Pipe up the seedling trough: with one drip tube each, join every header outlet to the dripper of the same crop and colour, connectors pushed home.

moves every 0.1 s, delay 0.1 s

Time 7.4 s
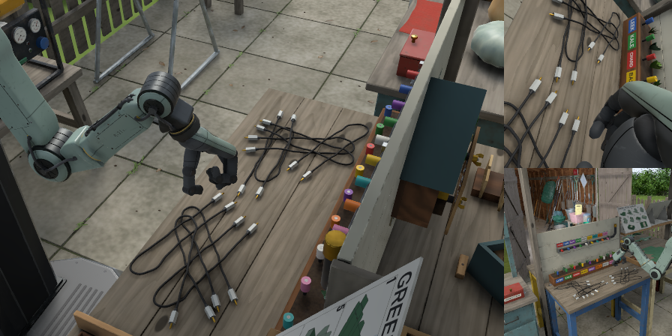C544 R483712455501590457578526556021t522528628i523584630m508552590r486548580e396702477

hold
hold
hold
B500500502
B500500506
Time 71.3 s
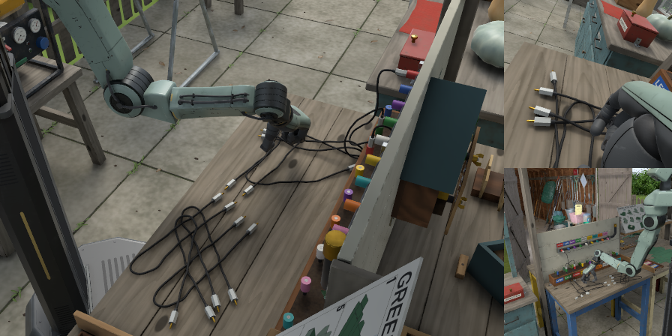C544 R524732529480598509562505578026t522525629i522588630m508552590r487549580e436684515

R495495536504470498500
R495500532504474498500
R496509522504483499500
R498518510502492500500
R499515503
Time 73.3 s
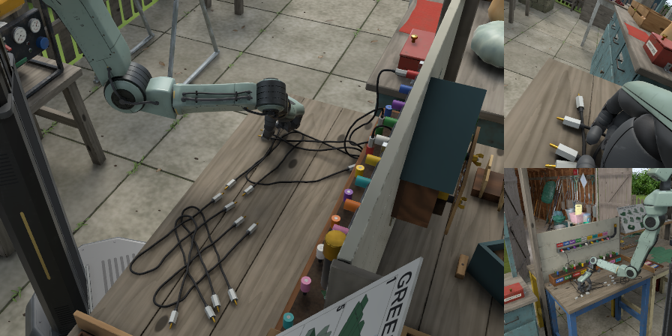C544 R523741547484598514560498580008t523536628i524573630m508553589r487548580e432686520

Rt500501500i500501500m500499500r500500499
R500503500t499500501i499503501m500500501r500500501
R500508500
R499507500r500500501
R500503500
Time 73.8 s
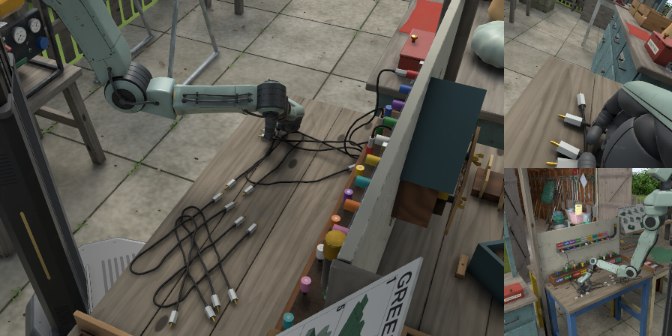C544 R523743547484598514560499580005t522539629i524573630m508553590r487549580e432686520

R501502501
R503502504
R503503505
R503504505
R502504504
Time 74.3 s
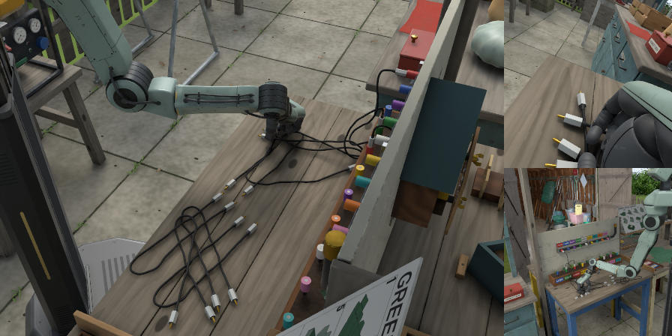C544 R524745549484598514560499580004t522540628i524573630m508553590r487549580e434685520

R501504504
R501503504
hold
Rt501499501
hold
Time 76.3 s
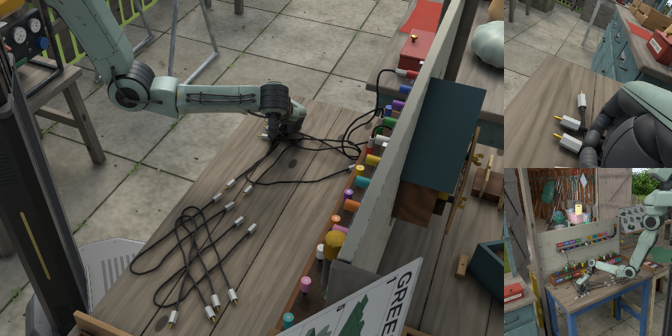C544 R525746550484598514560498580000t522546629i525565631m508552584r487549574e434685520

Rm500500496r500500497
hold
Rt505529479i507472478m500500496r500501497
hold
Ri507472477m500501497r500501497
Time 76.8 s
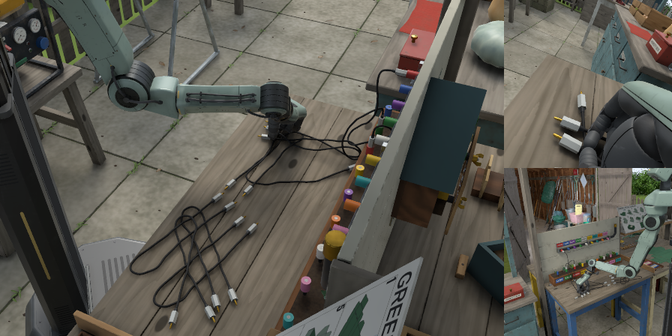C544 R525745550484598514560498580000t522546629i525565632m508552578r487549570e434685520

R499500500
R499497500m500501498r500501498
R500491500
R500487500
R500491500
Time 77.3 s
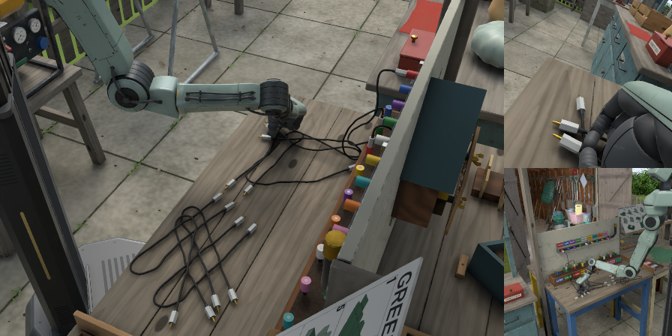C544 R525742550484598514560498580000t522546630i525565632m508553576r487551568e434685520

hold
hold
hold
R501492499
R501485499500501501500
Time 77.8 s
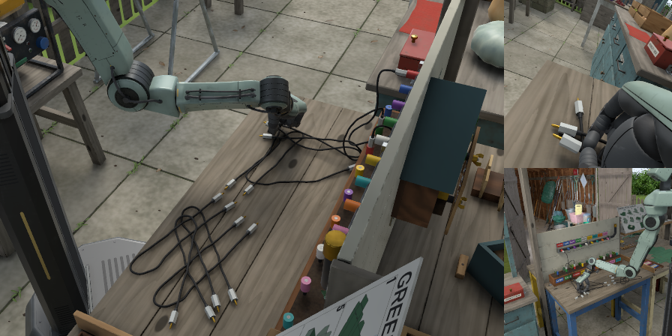C544 R525740550484598514560498580000t522546630i525565632m508553576r487551568e434685520

R502481498501503501500
R503480496501504502500
R504477493501507503500
R506474490502510504500
R507472488504512505500
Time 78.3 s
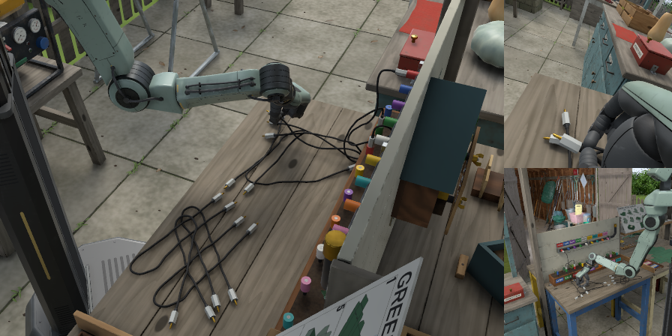C544 R527728547482597518569500573000t522546630i525565632m508553576r487551568e435685519

R508470487504514506500
R508469485505516506500
R509469484506517506500
R509469484506517507500
R508470485506517507500
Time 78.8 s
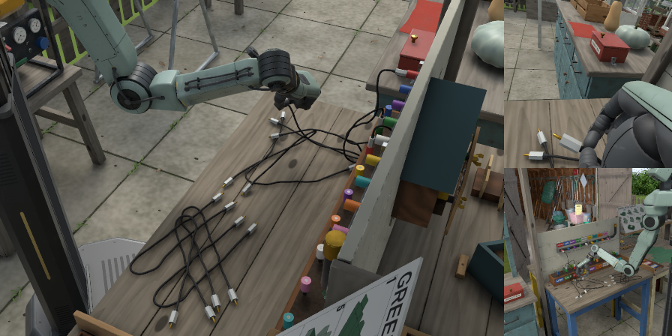C544 R531710539479592534588502548000t522546630i525565632m508553576r487551568e438683516

R507472485507517507500
R507473485508517507500
R508476486507516508500
R509480486507516508500
R509482486507516508500
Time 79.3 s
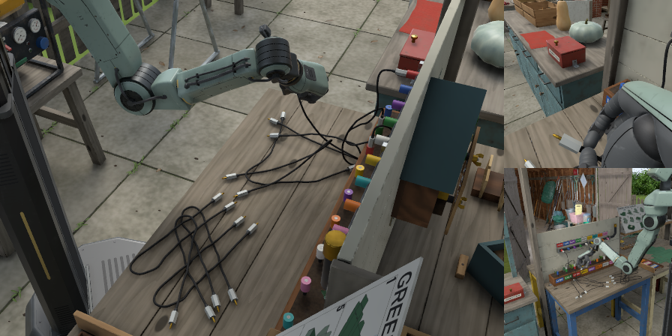C544 R536696532480582553598511518000t522546630i525565632m508553576r487551568e441682512

R509483487507516509500
R510485488506516509500
R510488488506516509500
R511490489507516509500
R512492490507516509500
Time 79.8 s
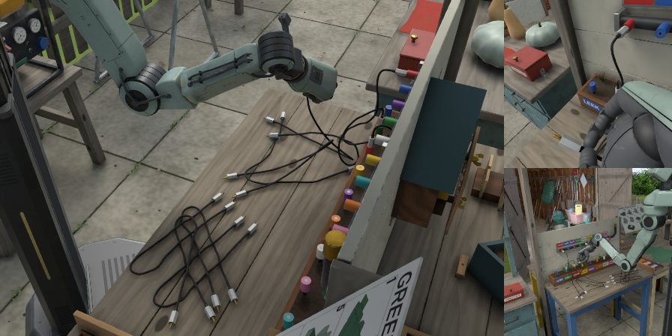C544 R542688526486571569596528490000t522546630i525565632m508553576r487551568e446679508

R512493490506516509500
R511493491507516509500
R511494492507516509500
R512496493507516509500
R512496493507515509500
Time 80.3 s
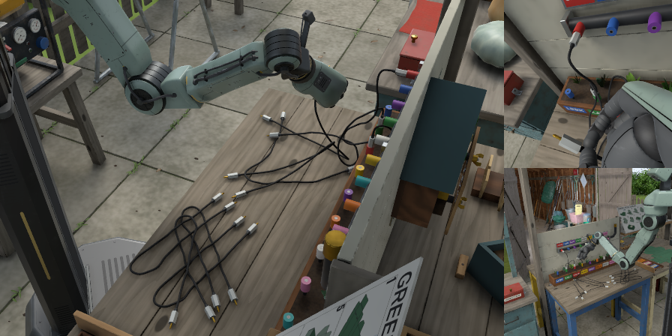C544 R549684522498559581582547468000t522546630i525565632m508553576r487551568e449677507

R512496493508515510500
R511497493508515510500
R511497494508515510500
R511497495508515509500
R510497495508515509500
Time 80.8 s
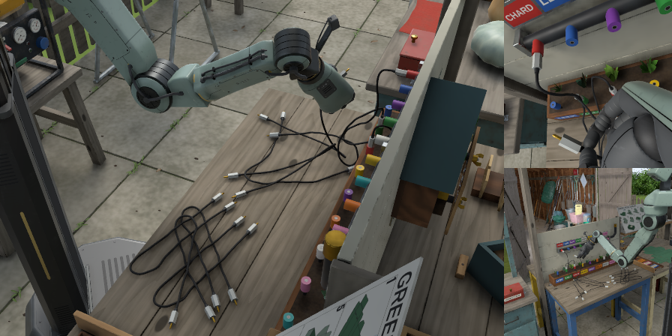C544 R556681518512546588560567456000t522546630i525565632m508553576r487551568e453674505

R509497495508515510500
R509496496508515510500
R510496496509514510500
R509496496509514510500
R509496496509515510500
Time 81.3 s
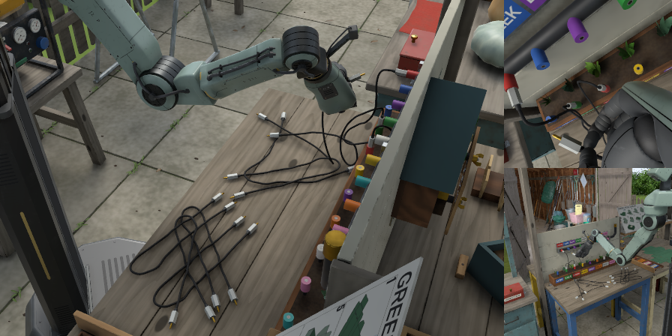C544 R562679516530535589532584456000t522546630i525565632m508553576r487551568e457672504

R509496497509515510500
R509496496508514509500
R509495496508514509500
R509495496508514509500
R509496496508513509500
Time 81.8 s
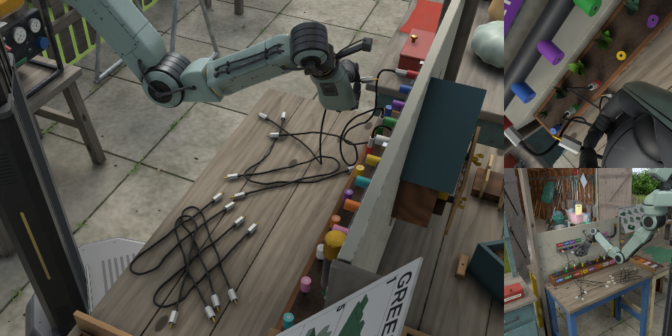C544 R568676513548528583505594466000t522546630i525565632m508553576r487551568e461669503

R509496496507512508500
R509496496506511507500
R509498496505508506500
R510498495504506504500
R511498494502504503500
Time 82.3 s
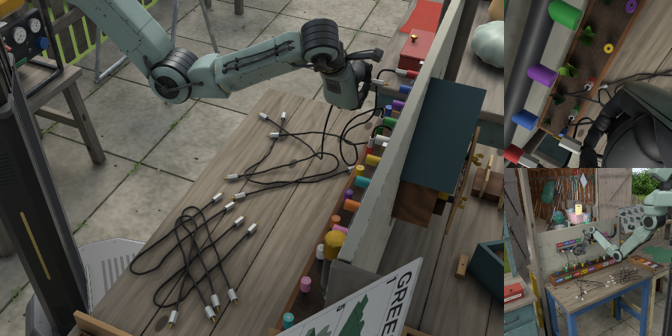C544 R574675511560526576487597477000t522546630i525565632m508553576r487551568e465665501

R510499495501503502500
R506499497501502501500
hold
hold
hold
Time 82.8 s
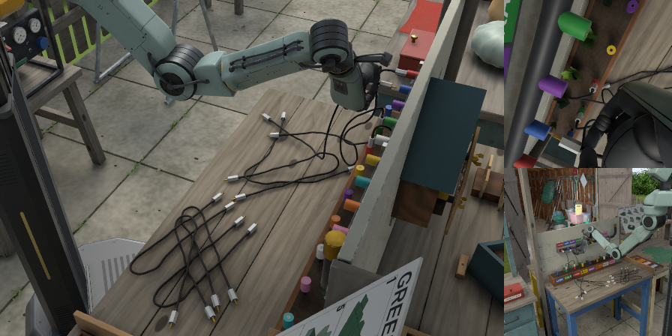C544 R577674509561526575485597479000t522546630i525565632m508553576r487551568e467663500

hold
hold
R502500500
R505500499
R505500499
R504500498
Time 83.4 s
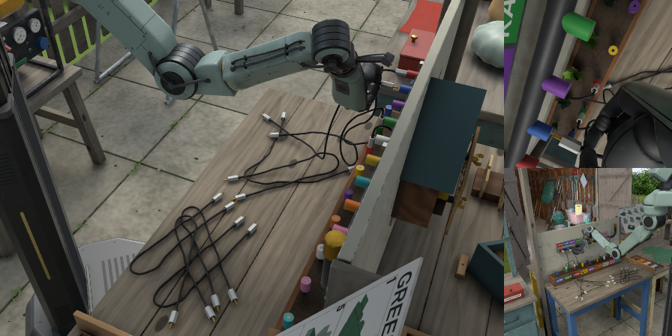C544 R578675509561526575485597479000t522546630i525565632m508553576r487551568e468662500

R504499498
R504499498
R504500497
R506500496
R507500495
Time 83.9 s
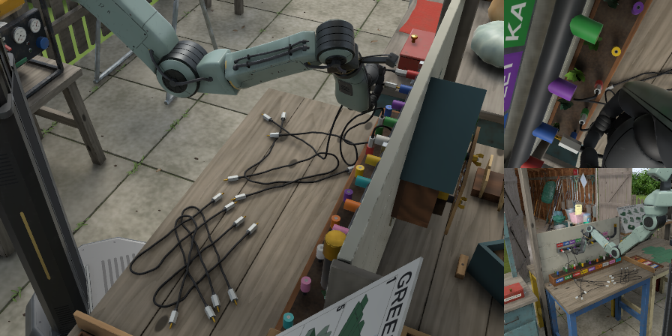C544 R580674508561526575485597479000t521547629i525565633m508553576r487551568e470660500

R508500495
R510499494t506528479i507470475m500501500r500501500
R510498494t506525482i506474479
R512498493t506523485i506476482
R513498492t505520487i505478484m500500501
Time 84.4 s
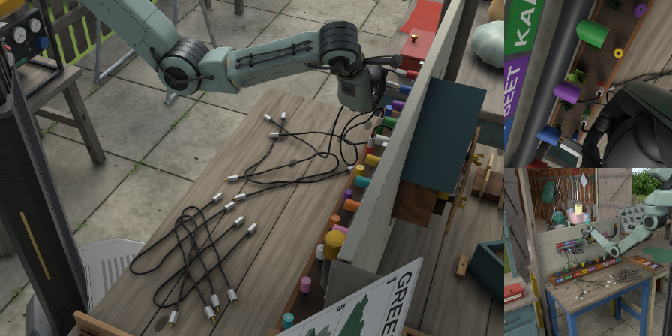C544 R581674507561526575484597479000t521551627i525562630m508554576r487552568e471658499

R514498492t504518489i504480486m500499502r500500501
Rt504515491i504482488r500499502
Rt503512493i503484490m500499503
Rt503510495i502488493m500500503r500499502
Rt503511494i503487492m500500503r500499502
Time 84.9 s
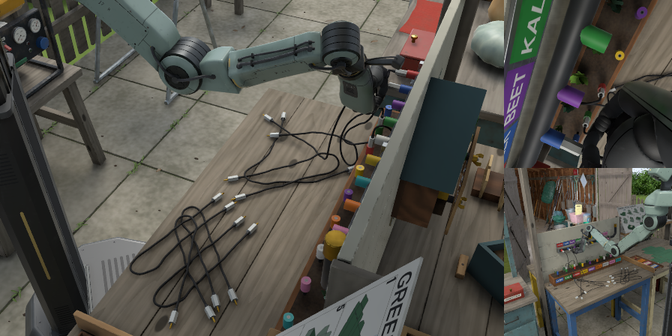C544 R581674506561526575484597479000t521551627i526563631m508553579r487550570e472658498

Rt503512493i502486491
R511500497r500500501
R506500499t503505496i502494494m500500502r500500503
R501499501499500500500t502490501i499509499m500499506r500499506
R500499501t501479503i498520500m499500507r500499507
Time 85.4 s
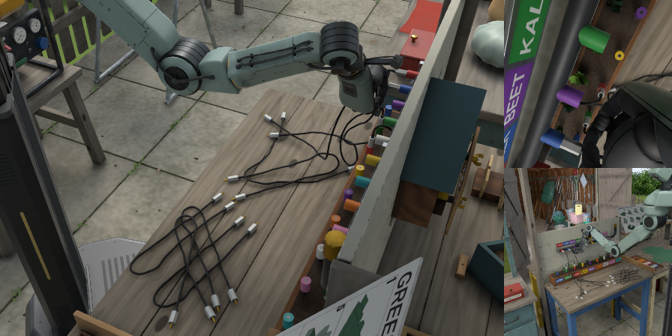C544 R581674506562526574485597479000t522550626i526565630m508553583r487549574e471659499

R497500500t500481501i496521501m499500507r500499506
R489496492500499500500t499486501i497515501m500500504
R482494484499497498500i499504500
R477498486495489494500
R475505493491482489500
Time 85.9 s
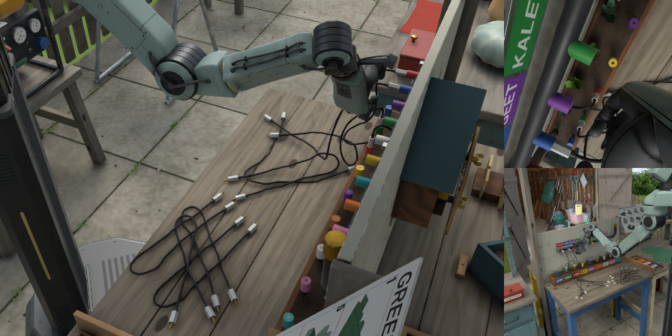C544 R574673501557527578490596474021t522529629i523585630m508552590r487548580e468661496

R474509502488477486500
R475510509486474484500
R476510511485473484500
R477510510486473484500
R478509510486473485500
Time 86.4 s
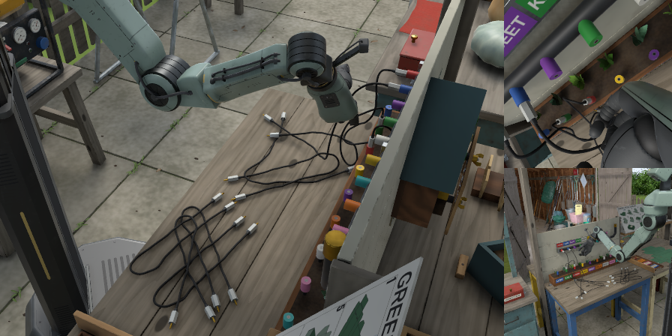C544 R559678506525537589535583456021t522528629i523584630m508552590r487548580e458669498

R480508511486472485500
R481508512486472485500
R481509513486472486500
R482508514487471486500
R482509514487471486500
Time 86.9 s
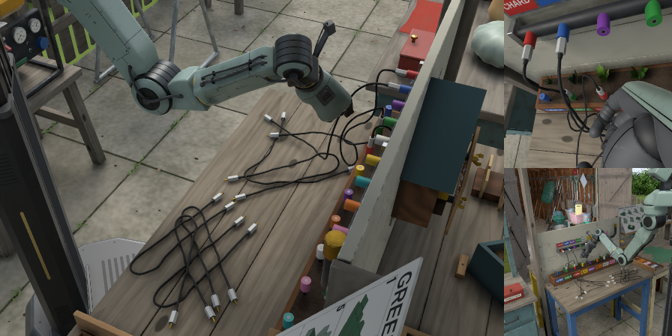C544 R547684512491559580577556468021t522528629i523584630m508552590r487548580e454673502

R483510514488471486500
R484510515488471486500
R484511516489470486500
R485512517489470487500
R487513518490470487500
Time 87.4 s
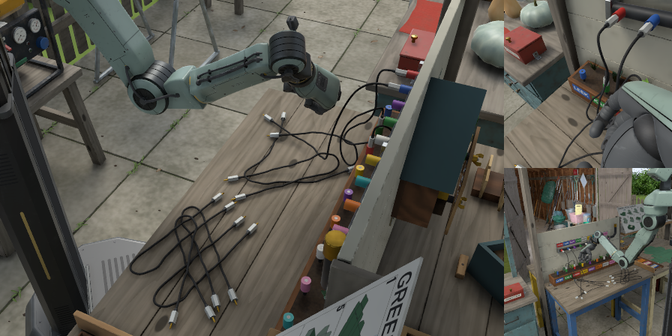C544 R537691519471580553596528509021t522528629i523584630m508552590r487548580e450676506

R489515517491469487500
R490517518492469487500
R491519518493469488500
R492521518494468489500
R494523518494468490500
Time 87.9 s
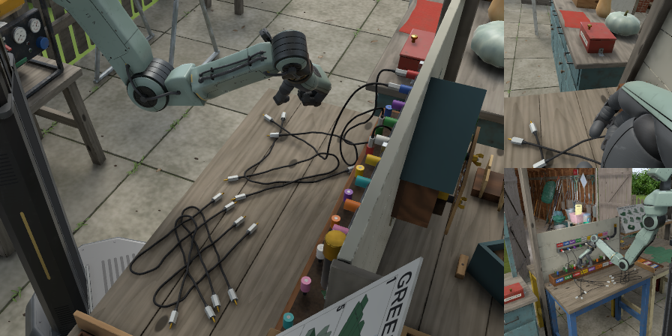C544 R531702528470593521579512561021t522528629i523584630m508552590r487548580e449678511

R495526518495467491500
R496528518497467492500
R497529517499467494500
R498530517501466496500
R498530516503467498500
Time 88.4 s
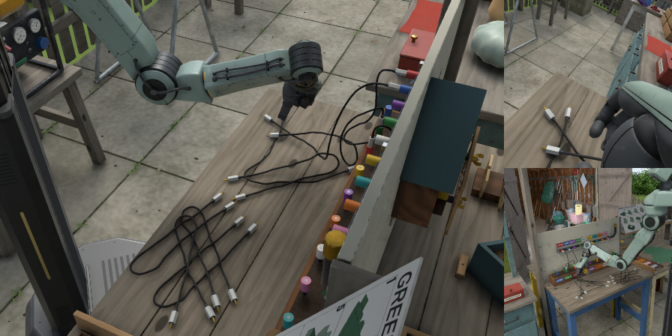C544 R529718537477597499528507596021t522528629i523584630m508552590r487548580e455675516

R498528515504469499500
R497526513505474500500
R496525511505479501500
R497524507504486500500
R498522503502494500500
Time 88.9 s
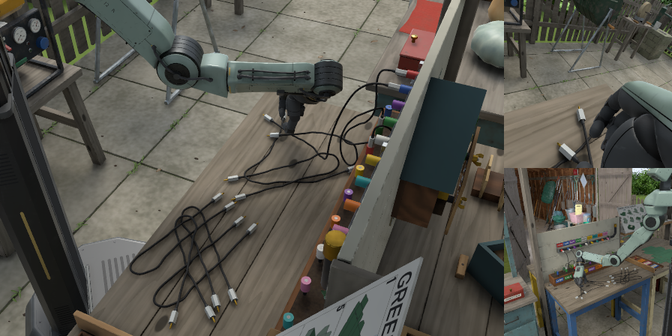C544 R528733543478597497482499598021t522528629i523584630m508552590r487548580e466667519

R498514500
R500505500
R500500500500500499500
hold
R500500500
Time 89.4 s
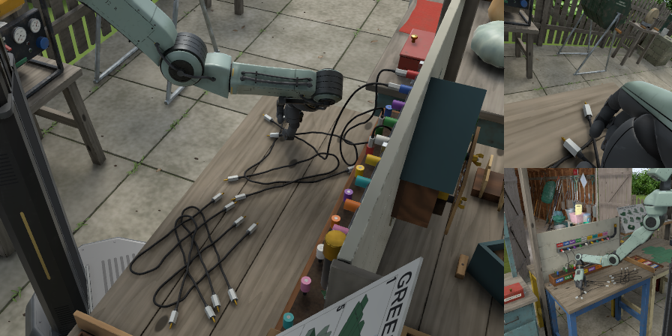C544 R527737544478597497481498598021t522528629i523584630m508552590r487548580e467666520

R500503500500505500500
R499506501500512499500
R498508502500515499500
R498507502500515499500
R499507501500515499500
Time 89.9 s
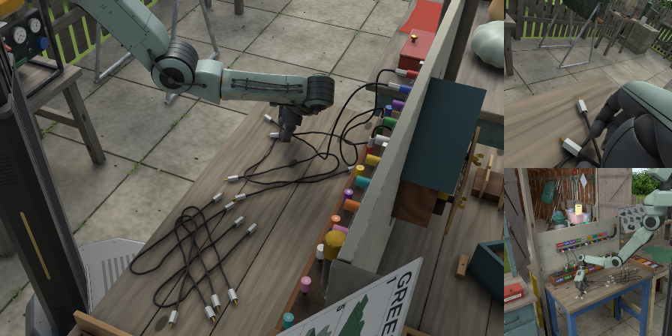C544 R527740544479598502501499600021t522528629i523584630m508552590r487548580e459672518

R499508501500515499500
R499507501500510499500
R499506501500504499500
R500504500
R500502500
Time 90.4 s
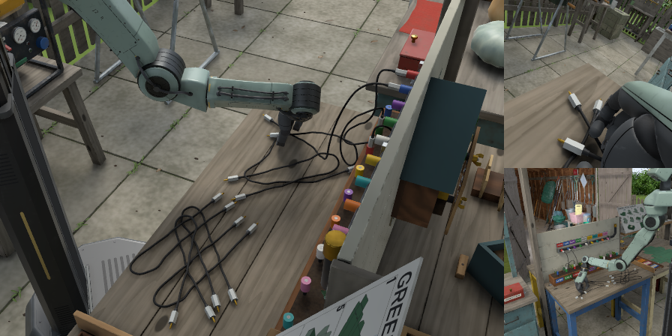C544 R527743545481598505517499599021t522528629i523584630m508552590r487548580e453676518

hold
hold
R499504500t500503500i500497500
R499507500t500505500i500495500
R500506500i500495500
Ri501495500
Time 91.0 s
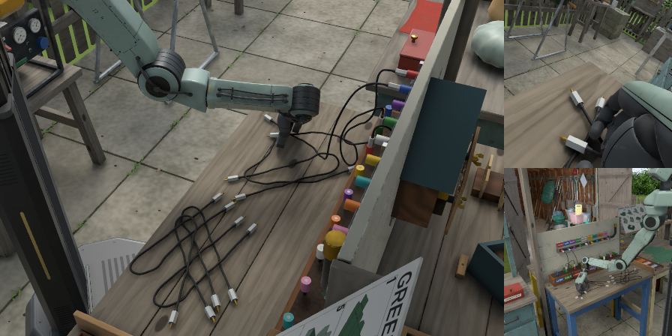C544 R527745545480598505516499599016t522532629i523581630m508552590r487548580e454676518

Ri501495500
R500500500t500502499i500495500
Rt500503499i500495500
Rt500503500i500495500
Rt501503500i501495500
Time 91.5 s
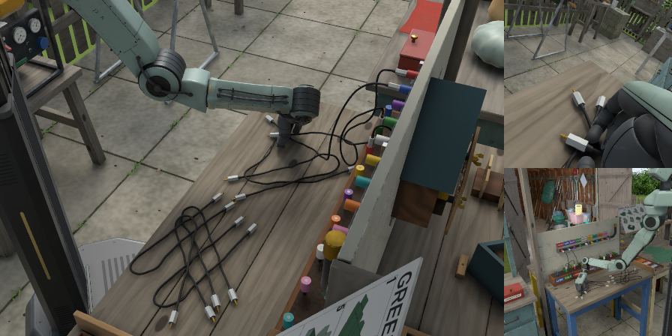C544 R527746545481598505516498599008t522536628i524574631m508552590r487548580e454676518

Rt500503500i500495500
Rt500503500i500495500
Rt500503500i501495500
Rt500504500i501495500
Rt500504500i501495500
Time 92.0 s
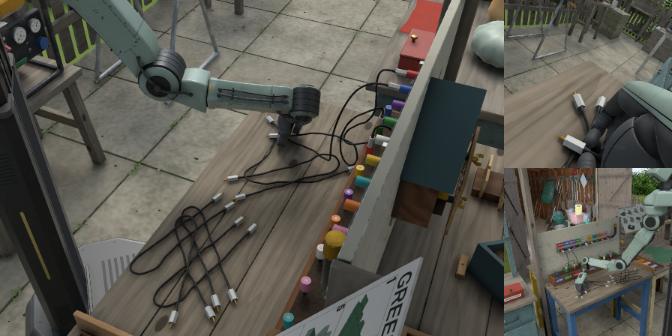C544 R527745545481598505516498599001t522540629i525567631m508552590r487548580e454676518

Rt500505500i500500499
Rt501508496i501491495m500500498r500500498
Rt502515492i503485491m500499496r500500496
Rt503517490i504482489
R500497500t502517491m500500496r500500496
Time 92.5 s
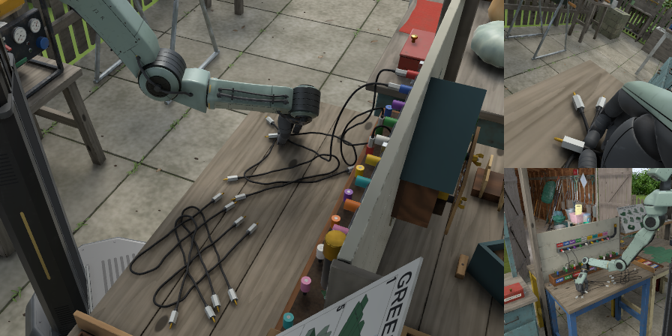C544 R527745545481598505516499599000t522543629i525564630m508552587r487549577e454676518

R500494500t502515492i503485491m500500496r500500497
R500490500t502513493i503487493m500500496r500500497
R500488500m500500496r500500497
R500492500t502514493m500500496r500501497
hold
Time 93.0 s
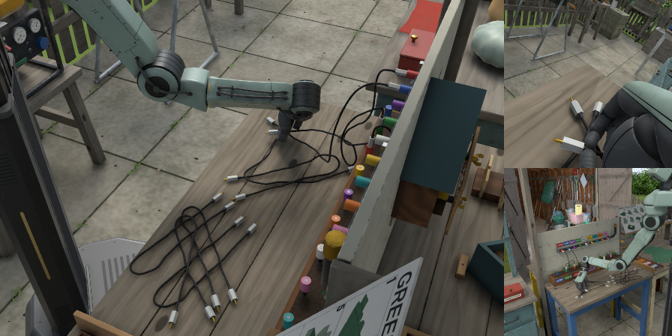C544 R527741545481598505516499599000t522543629i525563630m508552581r487549572e453676518

Ri503487492m500500497r500501497
hold
R500498500m500501498r500501498
R500487500500501501500
R500476498500503501500m500502499r500502499
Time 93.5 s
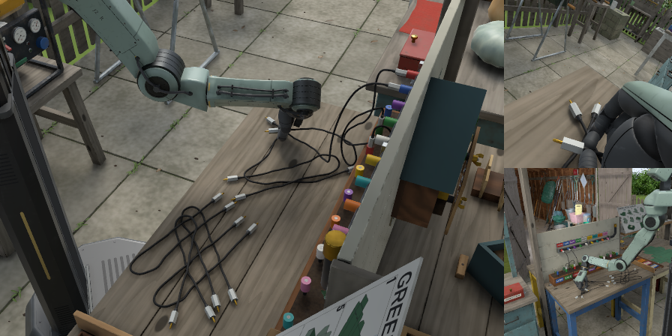C544 R527738545480598505517499599000t522543629i525563631m508553577r487550568e453676518

R500467491500511504500
R499462484501519507500t503517491i504484490m500501499
R498460478502525510500t503520489i504481488
R498461474502529512500t504523486i505479485
R499465474502530513500t504526484i505477483
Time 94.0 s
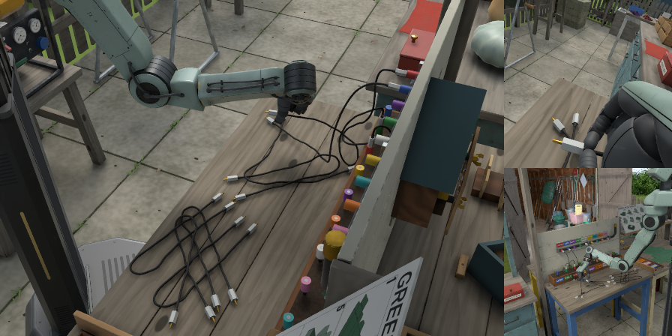C544 R526718536471594516553502585000t522544629i525562631m508554576r487552568e448679514

R501469474502530514500t505528482i506475480
R503475474502530515500t505529481i506474479
R506479475502530515500
R509483475503530515500
R511485475504529514500
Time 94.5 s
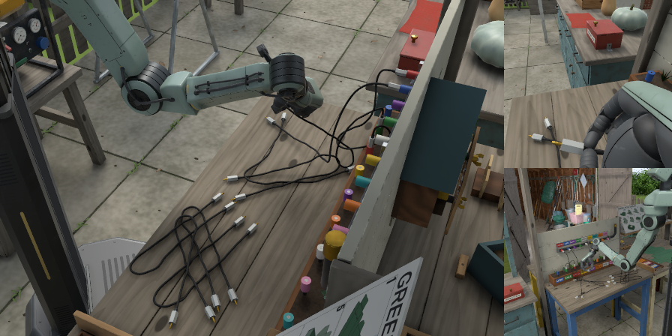C544 R528704523462583541588519543000t521545628i525562630m508554576r487552568e446679508

R513487475504529514500
R514489476504529514500
R513490478506529515500
R513490479507529515500
R514490480507529515500
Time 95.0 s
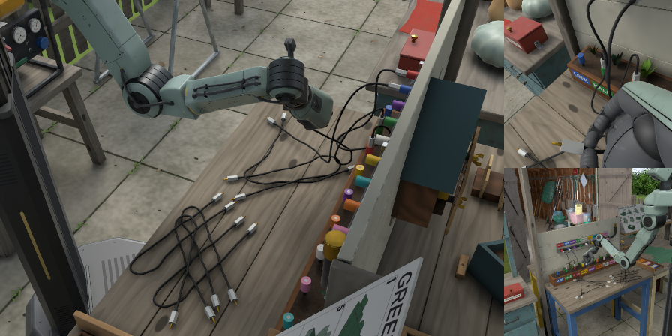C544 R536697511472567568590543495000t521545628i525562630m508554576r487552568e449676502

R514491482508528515500
R514490482509527515500
R513490483509527516500
R512490483510528516500
R512488482510528515500
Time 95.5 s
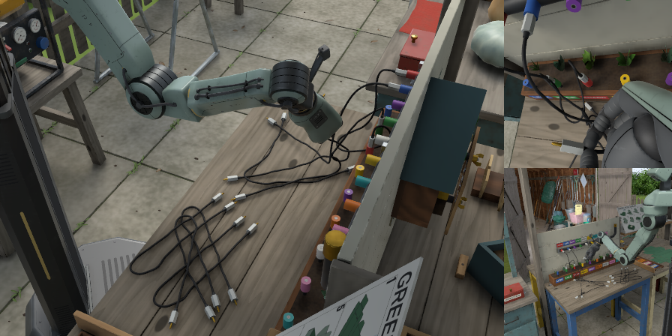C544 R545690502497548588560571464000t521545628i525562630m508554576r487552568e452673497

R512488482510527515500
R512487482511527515500
R512486481512527515500
R511486482512526515500
R511486482512526514500
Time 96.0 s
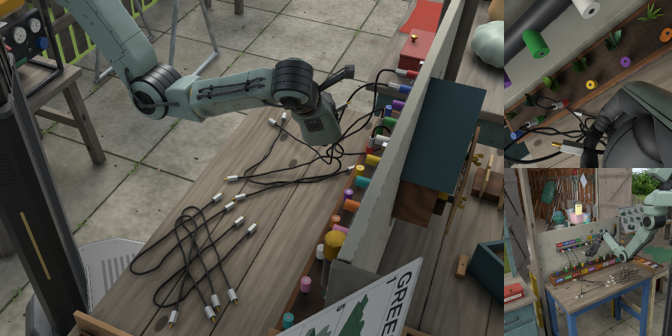C544 R553682491532532589515591462000t521545628i525562630m508554576r487552568e456669492

R511486482512526514500
R511487483511524513500
R512489485510520511500
R515493487507513507500
R516496489503507504500
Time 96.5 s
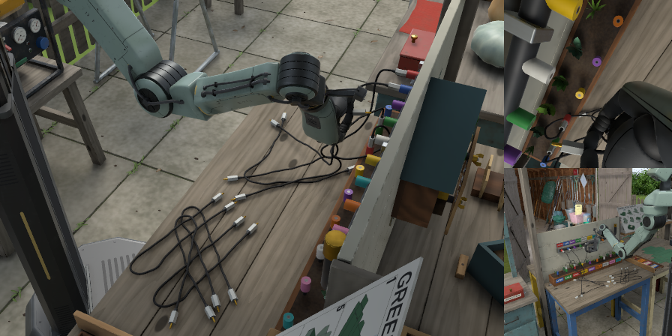C544 R561676482560526576483597481000t521545628i525562630m508554576r487552568e460664487

R510498493501503502500t506527482i506475480r500500499
Rt505524486i505478484m500501499r499501498
Rt504520489i504481487m500501497r499501497
Rt503516491i503484490
Rt503514492i503486491m500500499r500500499
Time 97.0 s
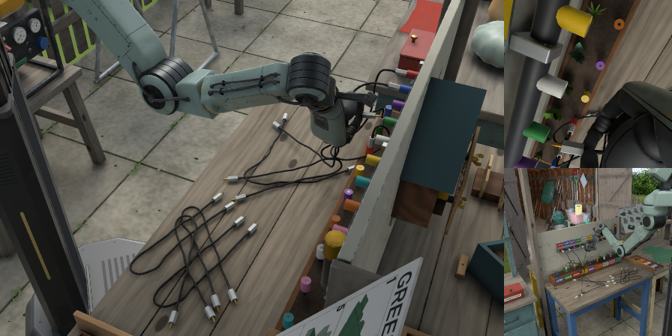C544 R563675480561526575481597482000t521544629i525562631m508555573r486552565e462662486

Rm500499501r500500501
hold
R501502499
R502505496
R502505496t504515493m500500501r500499501
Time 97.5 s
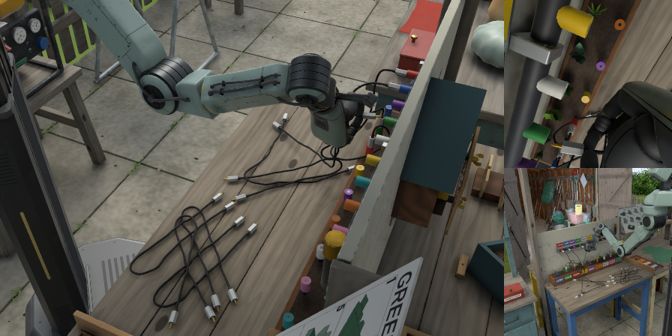C544 R564677479561526575481597482000t520544629i525562631m508554574r486552566e462662486

R501503498
hold
hold
hold
hold
R501499499
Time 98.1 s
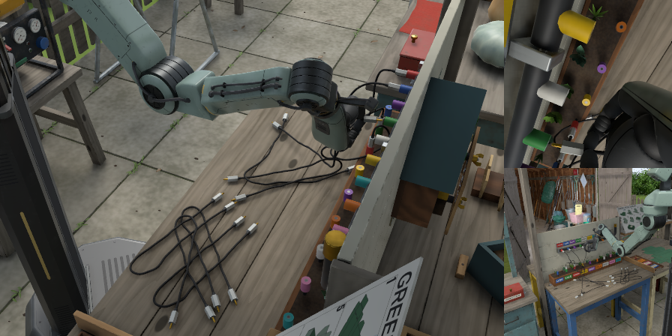C544 R564677479561526575481597482000t520544629i525562631m508554575r486552567e462661486

R502499499
R502499499
R503500499
R504500498
R504499499
